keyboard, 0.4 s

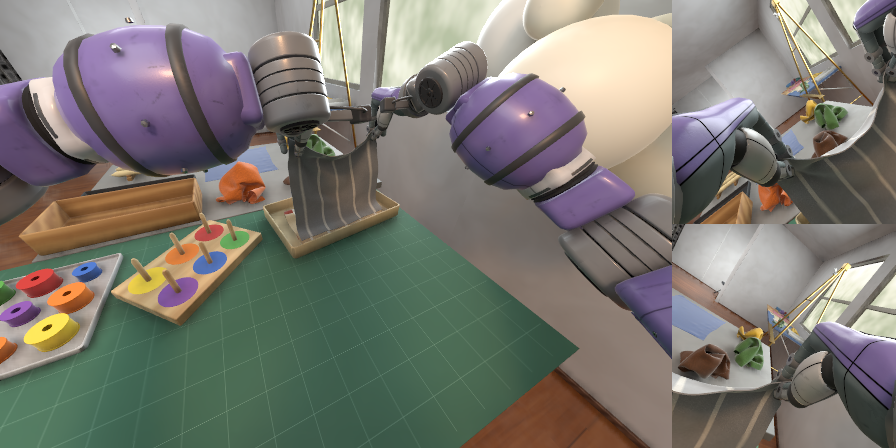R 88 148 544, -15 87 47, -27 -49 83, 0, tips 15 43 124, 22 50 126, 4 47 125, -12 47 122. L -74 147 440, -12 87 47, 21 49 -85, 0, tips 14 -40 124, 22 -48 125, 4 -48 126, -12 -47 122. Base. Head 0 37. Camera 363, 0 60 80, 100 0 0

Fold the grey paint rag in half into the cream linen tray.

R> a11 f19 w18 i1 q1 j1 L> a11 f20 w18 i1
